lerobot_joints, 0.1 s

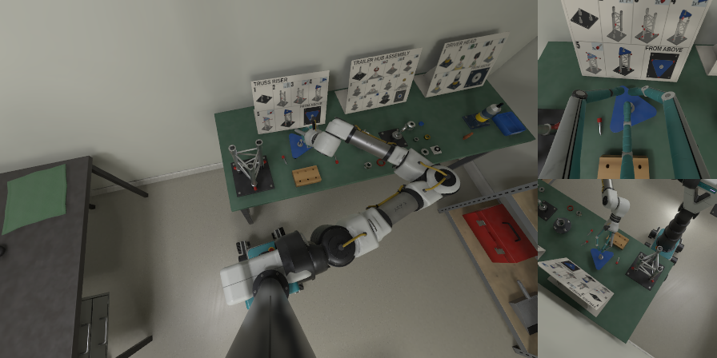R joints 102 85 -105 122 -127 55 -7, 568 -371 988, 71 -5 -71, -40 -85 -35, 17, tips 0 -13 200, 7 4 199, -20 12 200. Torso joints 367. Base. Camera 53 -28 1866, 34 -11 -93, -31 -95 0
{"j1.pos": 102.4, "j2.pos": 84.8, "j3.pos": -104.8, "j4.pos": 122.3, "j5.pos": -126.8, "j6.pos": 54.5, "j7.pos": -6.7, "grip.pos": 10, "thumb_x.pos": 0.0, "thumb_y.pos": -13.4, "thumb_z.pos": 199.5, "index_x.pos": 7.0, "index_y.pos": 4.1, "index_z.pos": 199.2, "middle_x.pos": -19.9, "middle_y.pos": 11.5, "middle_z.pos": 199.7, "t1.pos": 367.0, "forward.pos": 0.0, "left.pos": 0.0, "turn_left.pos": 0.0}

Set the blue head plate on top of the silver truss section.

{"j1.pos": 102.2, "j2.pos": 85.0, "j3.pos": -105.0, "j4.pos": 122.4, "j5.pos": -127.1, "j6.pos": 54.3, "j7.pos": -6.5, "grip.pos": 10, "thumb_x.pos": 0.0, "thumb_y.pos": -15.9, "thumb_z.pos": 199.5, "index_x.pos": 11.6, "index_y.pos": 6.7, "index_z.pos": 199.3, "middle_x.pos": -17.8, "middle_y.pos": 10.5, "middle_z.pos": 199.6, "t1.pos": 367.0, "forward.pos": 0.0, "left.pos": 0.1, "turn_left.pos": 0.0}
